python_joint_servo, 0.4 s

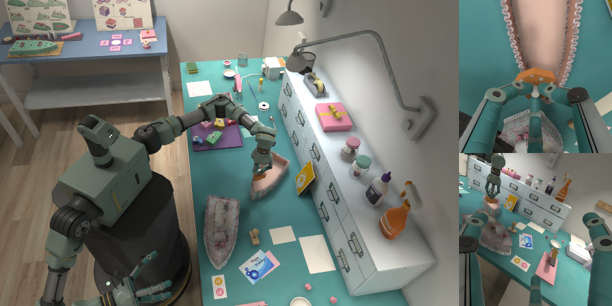R joints 5 47 23 138 -98 65 -118, 401 -216 275, 57 82 -7, 81 -58 -12, 142, tips 0 -82 147, 71 41 147, -71 41 147. L joints 94 66 -89 93 -127 117 6, 477 437 129, -1 0 -100, 95 30 -1, 9, tips 0 13 145, 11 -6 145, -11 -6 145. Torso joints 253. Base. Camera 717 -453 1304, -26 59 -76, 90 44 3
right.servo_j([0.082, 0.823, 0.399, 2.416, -1.706, 1.131, -2.053])
right.gripper.move(0.142)
right.move_thumb(0.000, -0.082, 0.147)
right.move_index(0.071, 0.041, 0.147)
right.move_middle(-0.071, 0.041, 0.147)
left.servo_j([1.642, 1.148, -1.547, 1.628, -2.224, 2.047, 0.104])
left.gripper.move(0.009)
left.move_thumb(0.000, 0.013, 0.145)
left.move_index(0.011, -0.006, 0.145)
left.move_middle(-0.011, -0.006, 0.145)
torso.move(0.253)
base.move(0.000, 0.000, 0.000)

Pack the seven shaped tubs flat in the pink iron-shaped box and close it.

right.servo_j([0.081, 0.823, 0.401, 2.417, -1.704, 1.131, -2.054])
left.servo_j([1.610, 1.076, -1.531, 1.584, -2.226, 2.024, 0.180])
left.gripper.move(0.000)
left.move_thumb(0.000, 0.001, 0.139)
left.move_index(-0.005, 0.003, 0.135)
left.move_middle(0.005, 0.003, 0.136)
